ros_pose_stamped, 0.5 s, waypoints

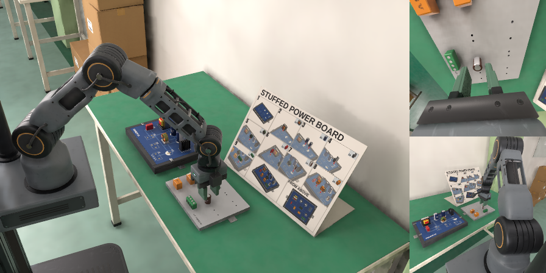R 496 -229 864, 0 0 -100, 99 13 0, 31. Base. Camera 133 -1048 1703, 32 75 -58, 92 -38 1
pose: {position: {x: 0.4959, y: -0.2287, z: 0.8641}, orientation: {x: 0.658, y: 0.753, z: 0.001, w: 0.002}}
gripper: {position: 0.0307}
base: {forward: 0.0000, left: 0.0000, turn_left: 0.000}

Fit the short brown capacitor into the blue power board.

pose: {position: {x: 0.4963, y: -0.2250, z: 0.8344}, orientation: {x: 0.657, y: 0.754, z: 0.000, w: 0.005}}
